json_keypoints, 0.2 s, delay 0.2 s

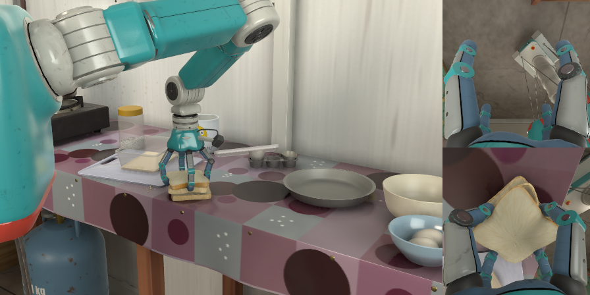R 413 -448 34, 0 1 -100, -10 99 1, 78, tips 0 -48 123, 46 0 123, 0 44 123, -45 0 123. L 418 -32 299, 0 0 -100, 0 -100 0, 126, tips 0 73 123, 73 0 123, 0 -73 123, -73 0 123. Camera -739 -350 456, 95 -15 -29, -16 -99 -1
{"right": {"points": [413.3, -449.5, 154.0, 418.1, -497.0, 33.4, 408.1, -399.4, 34.5], "thumb": [0.0, -47.9, 123.2], "index": [45.9, 0.0, 123.3], "middle": [0.0, 43.7, 123.5], "ring": [-45.1, 0.0, 123.4]}, "left": {"points": [418.0, -32.5, 419.3, 417.8, -105.5, 299.3, 417.7, 40.6, 299.3], "thumb": [0.0, 72.7, 123.1], "index": [72.8, 0.0, 123.1], "middle": [0.0, -72.8, 123.1], "ring": [-72.8, 0.0, 123.1]}}

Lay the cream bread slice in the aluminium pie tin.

{"right": {"points": [413.3, -450.1, 175.3, 418.1, -496.3, 54.7, 408.3, -401.2, 55.8], "thumb": [0.0, -46.6, 123.2], "index": [43.7, 0.0, 123.2], "middle": [0.0, 42.0, 123.4], "ring": [-42.7, 0.0, 123.3]}, "left": {"points": [417.8, -32.4, 419.3, 417.8, -105.4, 299.3, 417.7, 40.7, 299.3]}}
